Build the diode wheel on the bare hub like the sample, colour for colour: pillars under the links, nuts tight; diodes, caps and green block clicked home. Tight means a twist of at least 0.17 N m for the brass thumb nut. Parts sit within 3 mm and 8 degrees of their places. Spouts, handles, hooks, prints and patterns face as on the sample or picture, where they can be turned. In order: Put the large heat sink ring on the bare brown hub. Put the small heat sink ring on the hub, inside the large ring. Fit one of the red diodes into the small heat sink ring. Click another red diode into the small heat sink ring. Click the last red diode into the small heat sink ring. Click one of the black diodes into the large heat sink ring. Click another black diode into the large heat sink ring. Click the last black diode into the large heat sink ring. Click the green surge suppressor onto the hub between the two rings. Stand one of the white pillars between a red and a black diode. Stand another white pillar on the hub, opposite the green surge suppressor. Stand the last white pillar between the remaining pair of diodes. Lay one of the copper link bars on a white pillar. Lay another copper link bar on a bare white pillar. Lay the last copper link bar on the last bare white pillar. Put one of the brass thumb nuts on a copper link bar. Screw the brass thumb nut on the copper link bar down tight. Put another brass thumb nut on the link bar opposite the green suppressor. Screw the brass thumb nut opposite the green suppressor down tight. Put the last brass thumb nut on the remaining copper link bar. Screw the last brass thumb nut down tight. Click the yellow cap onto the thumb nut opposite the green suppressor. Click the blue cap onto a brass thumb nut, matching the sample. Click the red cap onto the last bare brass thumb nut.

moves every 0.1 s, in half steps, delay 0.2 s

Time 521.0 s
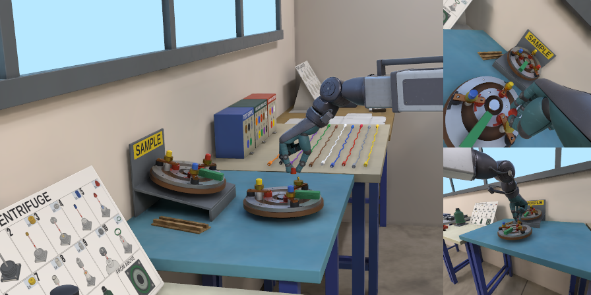C513 R544605653499600499404499528006t516536622i524561623m506555623r492529564l483531557e591554633

R502510506
hold
hold
hold
R500502500t498511496
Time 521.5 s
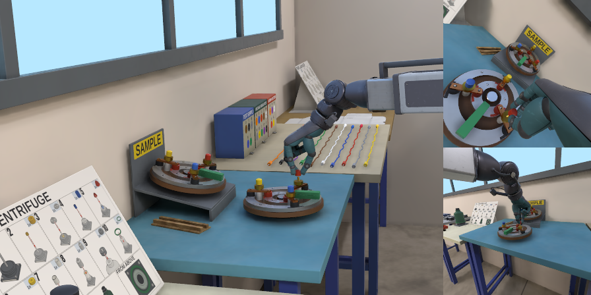C513 R547607657500600500404500528006t516536622i524561623m506555623r492529564l483531557e593555635

hold
hold
R498500501
Rt499508497i499496499
Rt499507498i499497499m500495497
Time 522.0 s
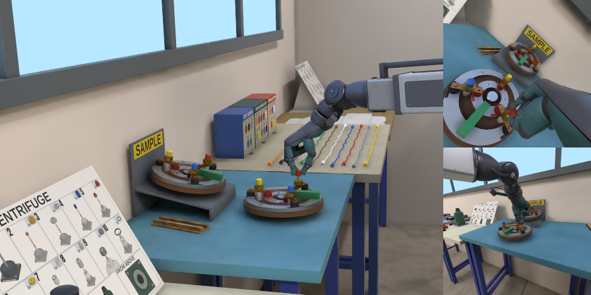C513 R548607657500600500404500528007t515536622i524561623m506555623r492529564l483531557e593556635

hold
R499502503499500503500t501507498i499493499m500499500
R499506503497500503500t502506498
R499508503
R499508503t503507498i499492498m500499500
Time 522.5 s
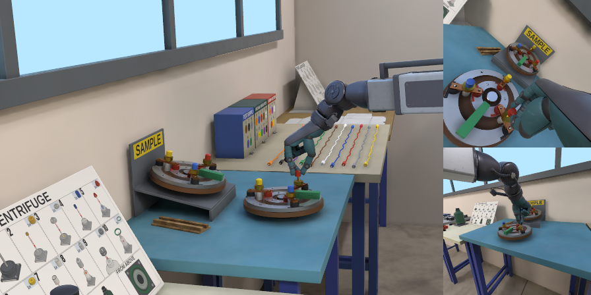C513 R548607657499600499404499528004t513538621i523562623m506551621r492529564l483531557e593556635

R498508501
R498510501t503509497m500499500
R498510501t504510497i498492498m500497499
R498508501
R498508501i498491498
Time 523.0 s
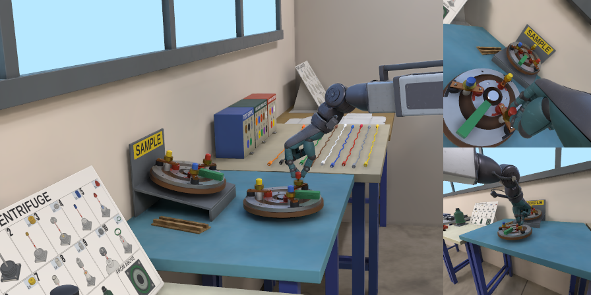C513 R548609657498600498404499528002t513538621i524561622m506550621r492529564l483531557e593557636

Rm500498499
Rt503511497m500498499
hold
R498502501
Rt504513495
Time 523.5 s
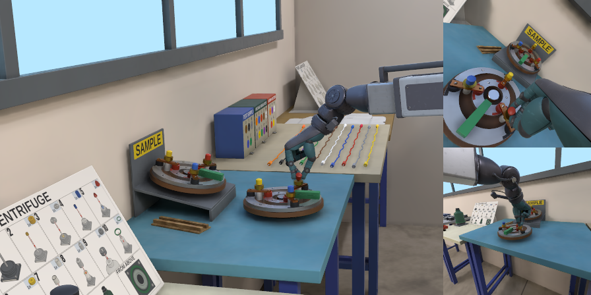C513 R548610657498600498404499528002t514537622i523560622m506547620r492529564l483531557e593558636

hold
hold
R498502501494500500500
R497502503489500497500
R497502503482500495500t505512496
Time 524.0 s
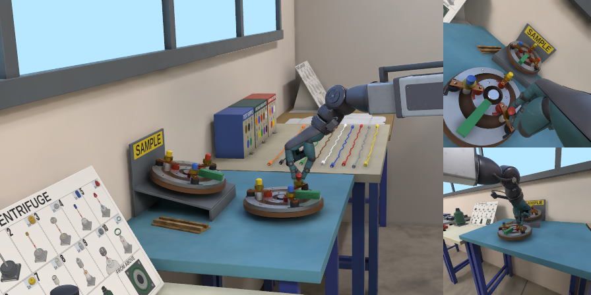C513 R548610657498600498404499528001t514537622i523560622m506547620r492529564l483531557e593558636

R497502505475500495500
R496502506473500496500
R496504506473500494500
R497504505473500494500
R497504505475500495500
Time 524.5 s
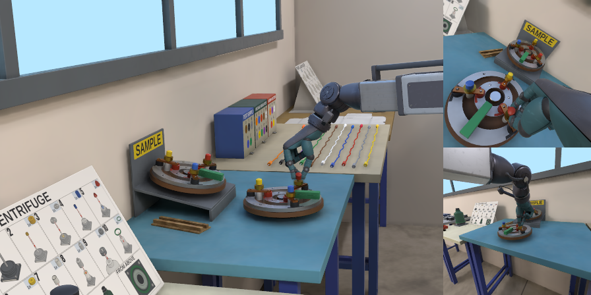C513 R548610658502598481404507527001t514537622i523560622m506547620r492529564l483531557e591558645

R497502503484500497500
hold
hold
Rt505513495
hold
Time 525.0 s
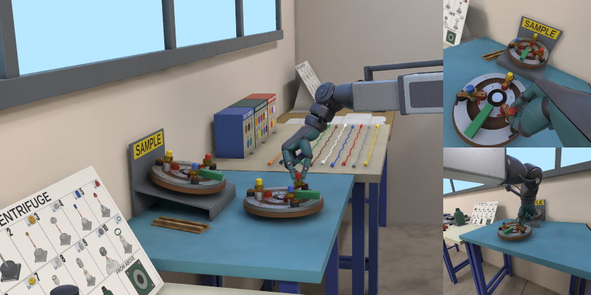C513 R547611658505593464404515525001t514537622i523560622m506547620r492529564l483531557e588559654

hold
R498502501495500497500
R498502501489500497500
R497504503487500498500
R497504503487500498500
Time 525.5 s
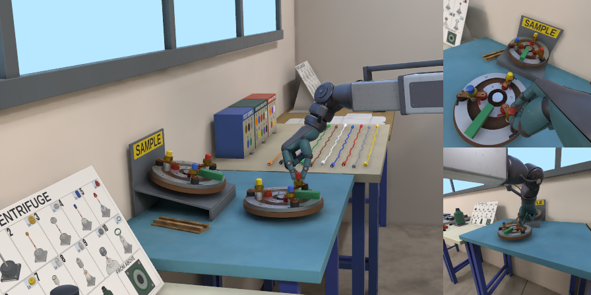C513 R547611658506592461405517525001t514537622i523560622m506547620r492529564l483531557e588559654

R498504501489500497500
R498504501491500497500t506512496i499493498
Rt504508497i499495499m500502501
Rt503507498i499496499m500503502
Rt503508497m500502501r499501499l501500501
